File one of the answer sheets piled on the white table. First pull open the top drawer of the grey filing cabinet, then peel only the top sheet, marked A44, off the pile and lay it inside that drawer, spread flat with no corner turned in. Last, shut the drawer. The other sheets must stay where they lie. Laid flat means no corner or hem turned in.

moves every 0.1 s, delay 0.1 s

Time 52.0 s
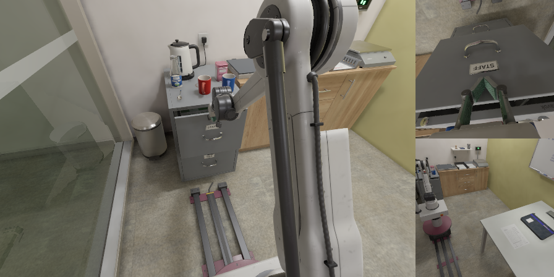C542 R506645449489587548403500477000e530519323 E486542

R492500532
R493500528
R494500524
R495500522
R495500519
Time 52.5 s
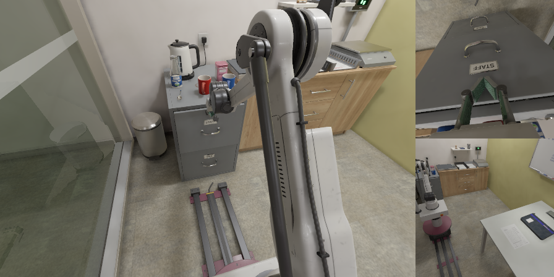C542 R503645460489587549403500477000e529524329 E486542

R497500514
hold
hold
hold
R503498491
R505496479501500500510
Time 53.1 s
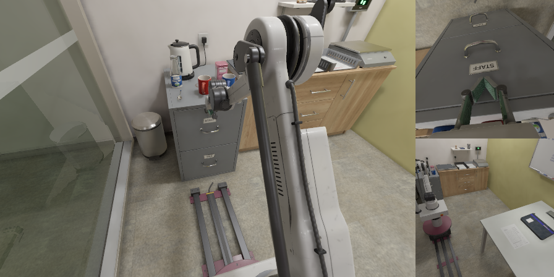C542 R503645463489587548403500477000e528525330 E486542

R509493465500500500513
R510489457500500500540
R512483452500500500539
R512478447500500500540
R513475444500500500540
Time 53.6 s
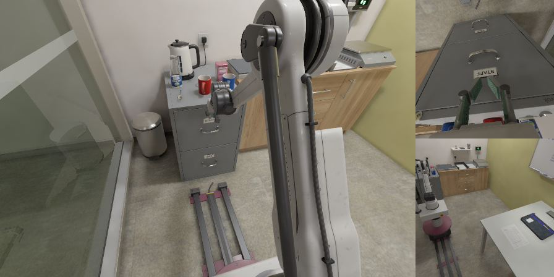C542 R506641449489586549403500477025e531515318 E486542

R513475446500500500540
R510481460499500500530
hold
hold
hold
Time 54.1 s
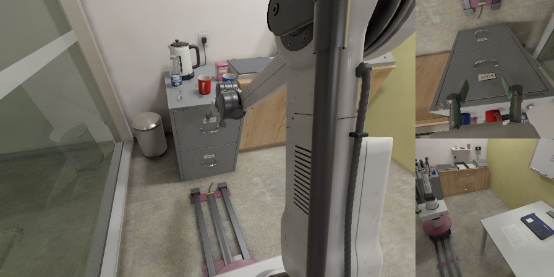C542 R510634433489587549403500477075e534507306 E486542

hold
hold
hold
hold
hold
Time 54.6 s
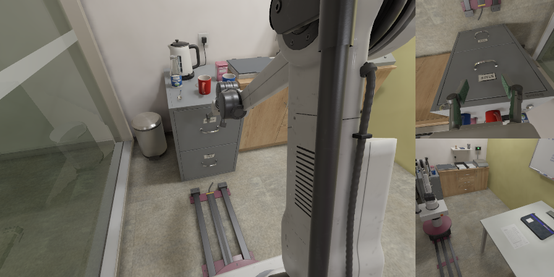C542 R510633432489587548403500477075e534507306 E486542

hold
hold
hold
hold
hold
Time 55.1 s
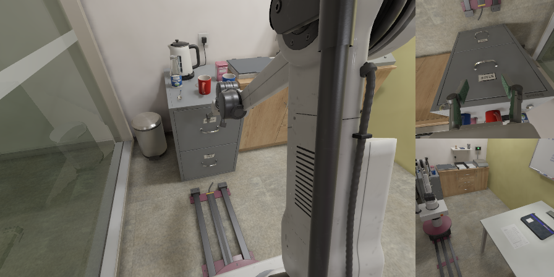C542 R510633432489587548403500477075e534507306 E486542

done
